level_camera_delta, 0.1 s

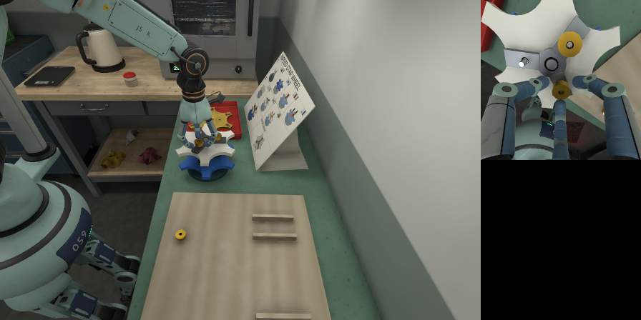R -115 483 582, 0 100 -1, 19 -1 -98, 40, tips 0 -28 146, 24 14 146, -25 13 146. Base. Camera 631, 2 70 72, 100 -3 0

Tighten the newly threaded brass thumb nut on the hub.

R500500500500441500501t500500500i500500500m500500500 B500500500
